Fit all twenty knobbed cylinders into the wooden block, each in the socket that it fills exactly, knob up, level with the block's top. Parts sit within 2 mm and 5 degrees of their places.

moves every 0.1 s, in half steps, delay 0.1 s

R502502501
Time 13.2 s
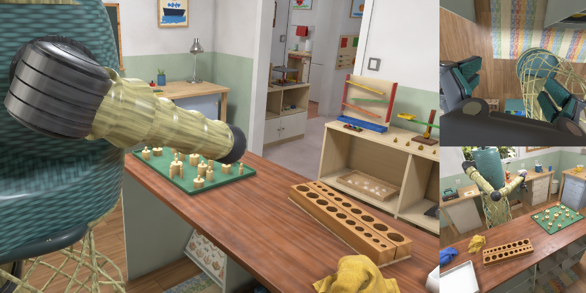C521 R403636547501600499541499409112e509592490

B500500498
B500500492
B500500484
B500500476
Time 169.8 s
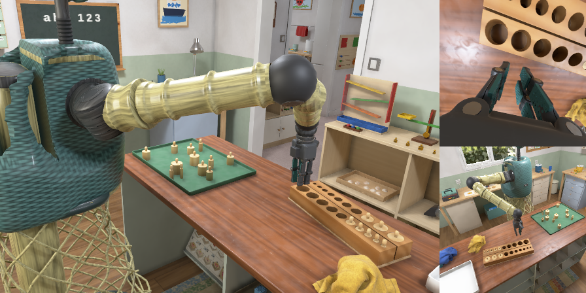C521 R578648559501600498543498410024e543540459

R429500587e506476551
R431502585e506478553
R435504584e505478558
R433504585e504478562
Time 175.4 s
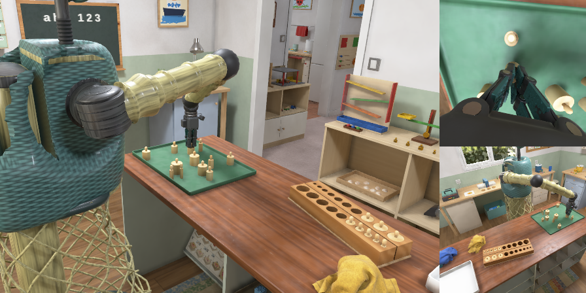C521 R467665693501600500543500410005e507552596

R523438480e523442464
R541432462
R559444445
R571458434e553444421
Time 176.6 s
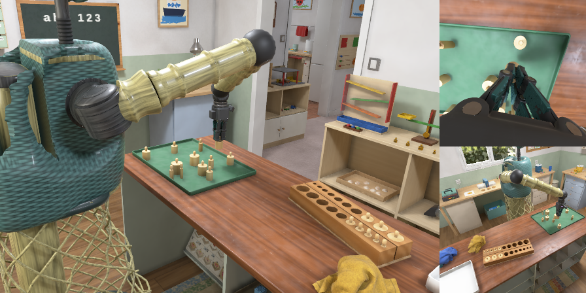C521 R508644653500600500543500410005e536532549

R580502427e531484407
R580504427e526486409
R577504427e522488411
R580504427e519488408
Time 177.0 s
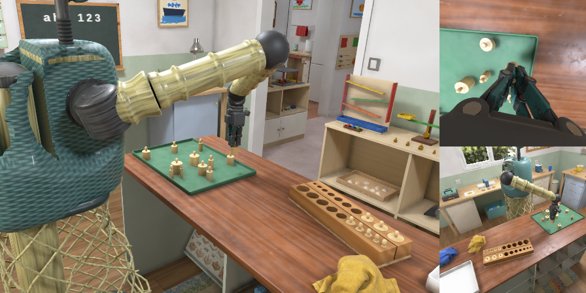C521 R523644638500600500543500410005e541532535

R580504427e517490408
R580502427e514494408
R580502427e511494409
R579502428e508496412
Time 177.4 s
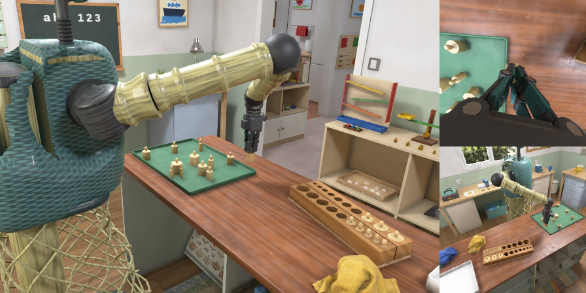C521 R543644619500600500543500410005e547533512

R579504428e505498412
R579504425e503500412
R580504427e500502412
R580502427e497502418
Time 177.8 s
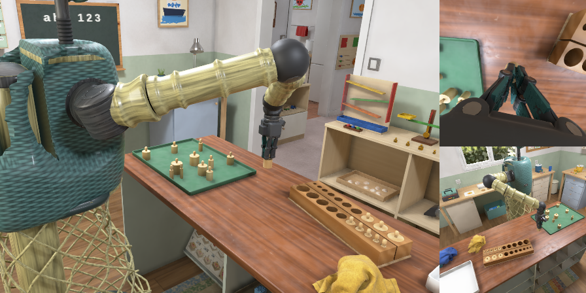C521 R560644602500600500543500410005e548536495

R580504427e496506419
R579502428e493504422
R580502427e491502426
R580502427e491506428
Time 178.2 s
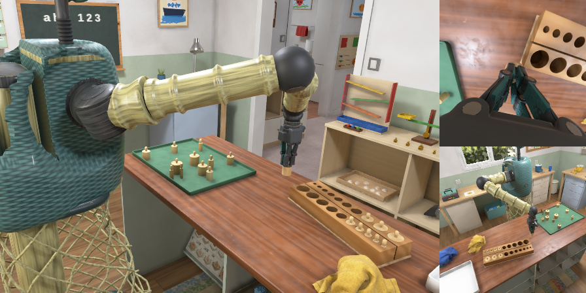C521 R577644585500600500543500410005e548539481

R580504427e491512431
R580506427e490510435
R579504428e489508440
R579504428e488506444
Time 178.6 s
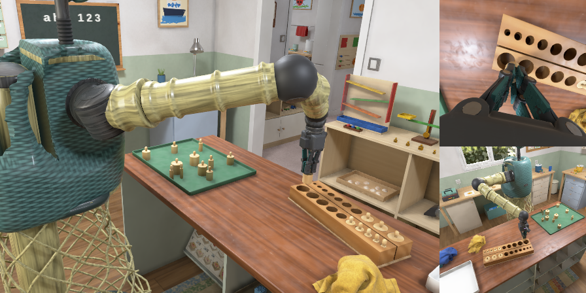C521 R595644568500600500543500410005e547543470

R580504427e488510447
R580504429500500500500e490514451
R579508428e490510457
R575510433e492510464
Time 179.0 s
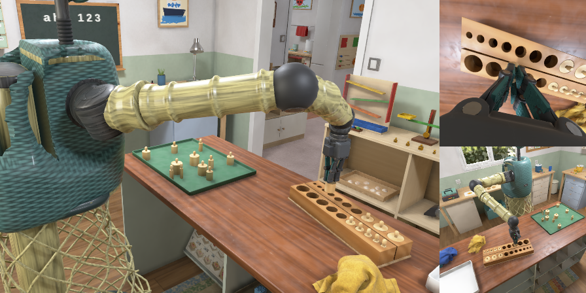C521 R613644551500600500543501410005e546547463

R570510439e494514468
R558514449
R543522463
R527528478
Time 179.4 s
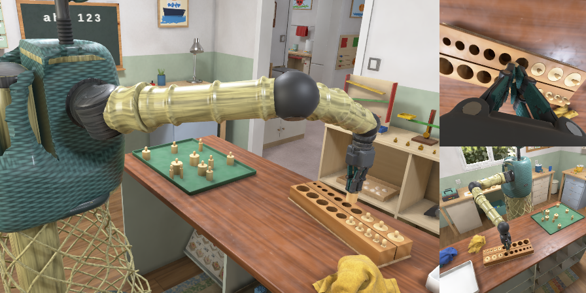C521 R626647538500600500543500410005e546551462

R511526494
R502520501
R500512503
hold
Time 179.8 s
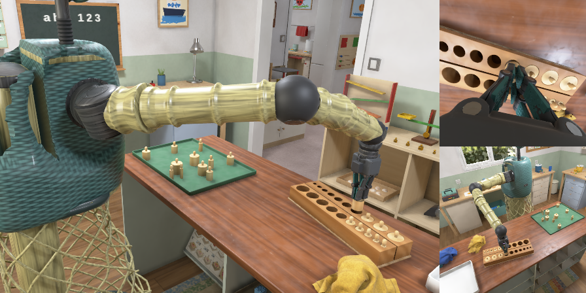C521 R628651536500600500543500410005e547552463

hold
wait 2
R502504504
R502508504
R502510501
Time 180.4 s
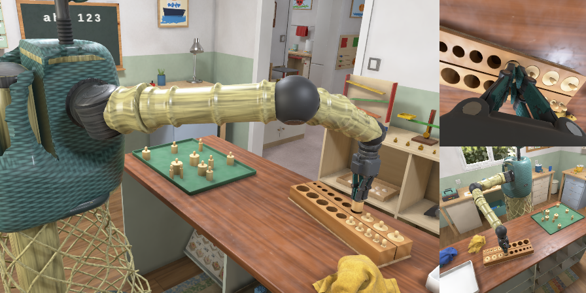C521 R628652536500600500543500410005e547552463

R502510501
R502510501
R502510504
R502510504
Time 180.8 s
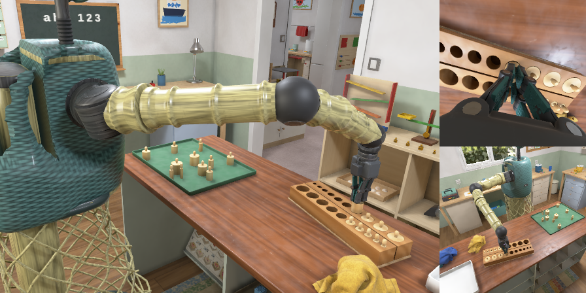C521 R628654536500600500543500410005e547553463

R502510501
R502514501
R502514501
R502514501
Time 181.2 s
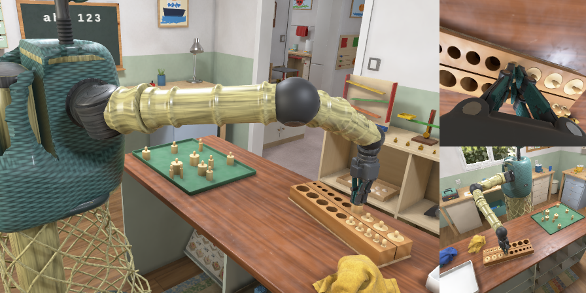C521 R628656536500600500543500410005e547554464

R502514501
R500514503
R500514503
R502514501
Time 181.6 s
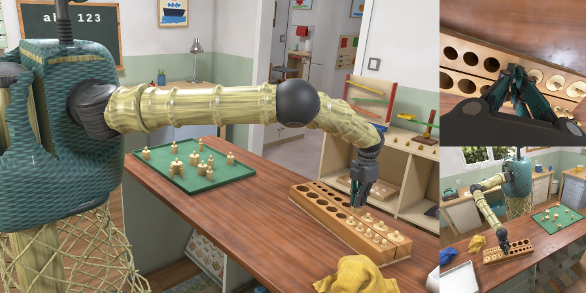C521 R628658536501600500543500410005e548554464

R502514501
R502512504
R502512504498500499500
R502514501
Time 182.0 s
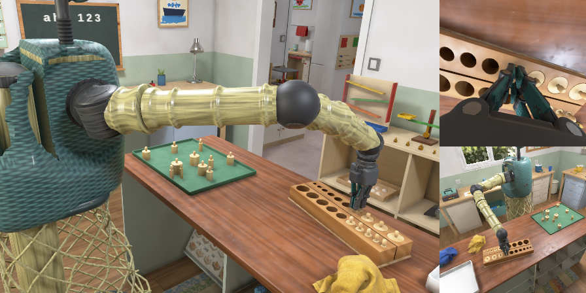C521 R628660536501600500543500410005e548555465

R502514501
R502512501
R500510503
hold
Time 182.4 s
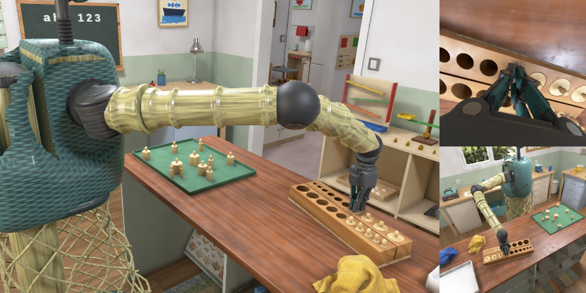C521 R628663536501600500543499410005e548556466

hold
R503504503500500500518
hold
hold
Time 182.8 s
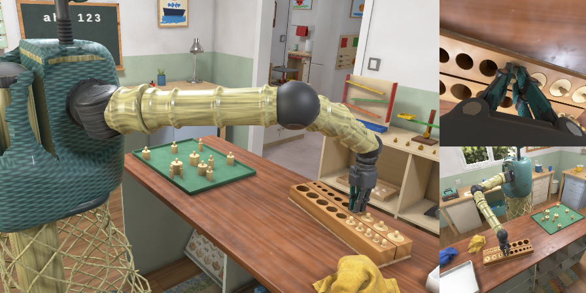C521 R628663536501600500543499410024e548556466

hold
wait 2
R500486503
R500468503
R500446503
